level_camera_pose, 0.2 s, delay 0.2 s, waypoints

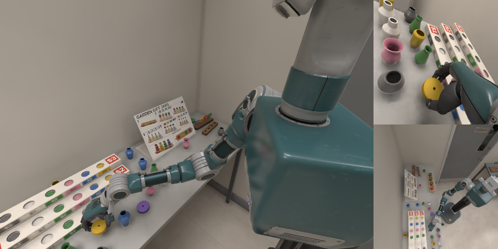R -324 718 388, -1 100 -1, -99 -1 -15, 48, tips 15 15 124, 24 79 125, 5 78 125, -10 41 59, -21 40 54. Base. Camera 780, 2 53 85, 100 -3 0
R419680347499600499401499485048t500500500i500500500m500500500r500500500l500500500 B500500500

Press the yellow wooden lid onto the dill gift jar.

R432664359499600500401499486033t505546484i498476494m500477493r500502496l500502497
